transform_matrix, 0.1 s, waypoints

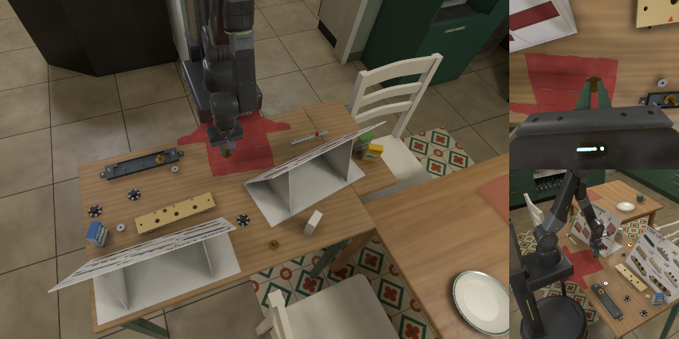R 357 -86 897, 0 0 -100, 2 -100 0, 11. Base. Camera 967 -253 1770, -49 23 -84, 36 93 4
matrix: 1.000 0.015 0.000 0.357 0.015 -1.000 0.004 -0.086 0.000 -0.004 -1.000 0.897; gripper: 0.011
base: 0.000 0.000 0.000

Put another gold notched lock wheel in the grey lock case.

matrix: 0.967 -0.256 -0.002 0.312 -0.256 -0.967 -0.002 -0.180 -0.002 0.002 -1.000 0.892; gripper: 0.000
base: 0.000 0.000 -0.001
